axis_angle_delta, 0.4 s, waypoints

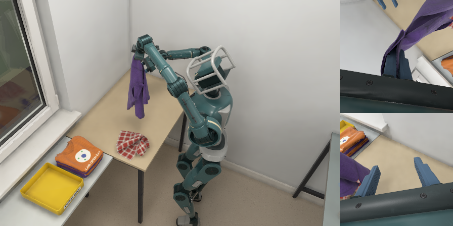R 522 -363 322, 76 41 -50, 48 -88 1, 66. L 482 -128 613, 30 -49 -82, -1 86 -51, 3. Base. Camera 191 1342 1649, 3 -71 -70, -99 -12 7

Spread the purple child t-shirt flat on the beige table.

right position: 0.6 0.1 0.0; rotation: 0.07 -0.53 0.85 1.8
left position: -0.4 0.2 -0.4; rotation: -0.14 0.58 0.80 15.7; gripper: 0.5
base: 0.0 0.0 0.0
